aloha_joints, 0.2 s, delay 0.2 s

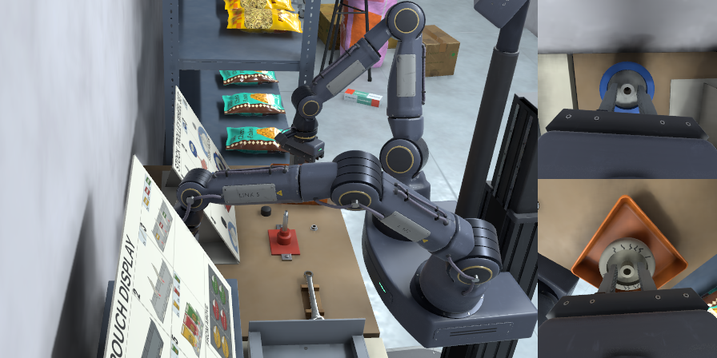R joints 33 2 18 128 -27 48 -36, 303 -313 46, 0 0 -100, 62 -79 0, 35. L joints -13 57 3 52 -26 58 11, 699 82 74, 33 -6 -94, -19 -98 0, 34. Torso joints 431. Camera 742 1247 1025, -19 -83 -52, -98 19 6
[-0.225, 1.002, 0.049, 0.903, -0.459, 1.005, 0.192, 0.31, 0.577, 0.028, 0.312, 2.232, -0.472, 0.845, -0.621, 0.32, 0.431]

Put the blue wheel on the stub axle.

[-0.224, 1.001, 0.048, 0.906, -0.460, 1.003, 0.193, 0.00, 0.577, 0.028, 0.312, 2.232, -0.473, 0.845, -0.621, 0.32, 0.431]
